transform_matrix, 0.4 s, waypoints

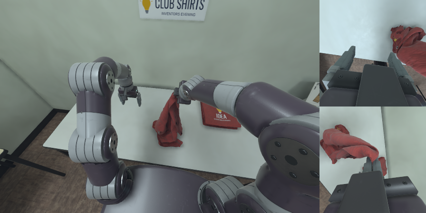R 460 -26 409, 62 14 -77, 78 -1 62, 7. L 477 257 286, 0 0 -100, 0 -100 0, 94. Base. Camera 18 12 835, 64 9 -77, 15 -99 0
right matrix: -0.077 0.783 0.618 0.460 0.990 -0.012 0.138 -0.026 0.115 0.622 -0.774 0.409; gripper: 0.007
left matrix: 1.000 0.000 -0.003 0.477 0.000 -1.000 -0.001 0.257 -0.003 0.001 -1.000 0.286; gripper: 0.094
base: 0.000 0.000 0.000

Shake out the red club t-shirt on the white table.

right matrix: -0.177 0.633 0.754 0.467 0.976 0.017 0.215 -0.015 0.123 0.774 -0.621 0.507; gripper: 0.004
left matrix: 1.000 0.000 -0.002 0.477 0.000 -1.000 0.000 0.257 -0.002 0.000 -1.000 0.286
